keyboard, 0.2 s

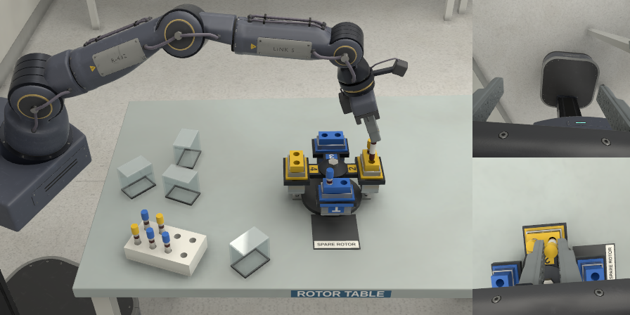R 249 818 1056, 32 95 -1, -4 0 -100, 14. L -625 652 1615, 0 100 0, 89 0 -46, 110. Base. Camera 1015, -3 64 77, 100 5 0

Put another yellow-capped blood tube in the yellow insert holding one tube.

R> f16 x7
